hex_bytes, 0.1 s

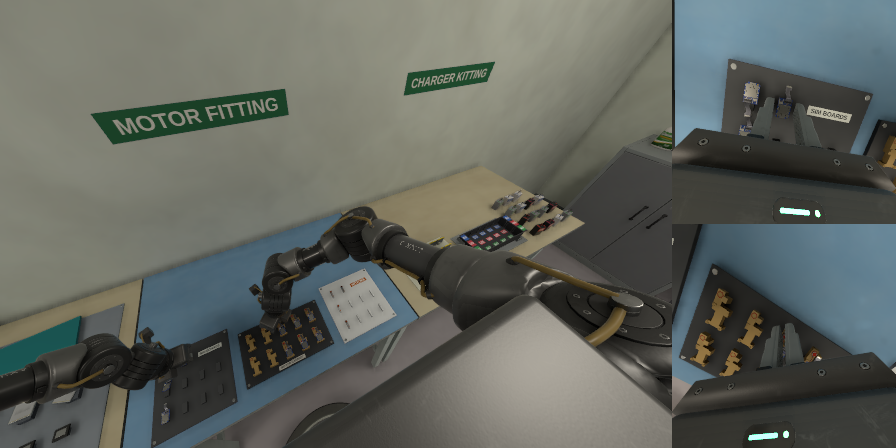R -206 766 303, -22 97 8, 32 0 95, 6. L -467 775 186, -13 95 28, 90 0 44, 28. Base. Camera 796, 0 71 71, 100 0 0

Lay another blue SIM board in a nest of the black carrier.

800800800800800800F1F800800800800800800DB0800800800
